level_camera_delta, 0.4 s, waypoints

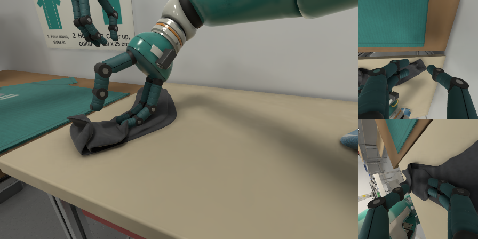R -110 114 270, -56 68 -47, 51 73 45, 38, tips 0 -27 146, 12 28 146, -12 28 147. L -185 4 493, 21 97 12, 37 -19 91, 36, tips 0 27 146, 12 -26 146, -12 -26 146. Base. Head 22 26. Camera 952, 0 43 90, 100 0 0

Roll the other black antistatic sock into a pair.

R511470506520503476501t500499500i500499501m500500500 L500500500500500500501t500501500i500500500m500500500
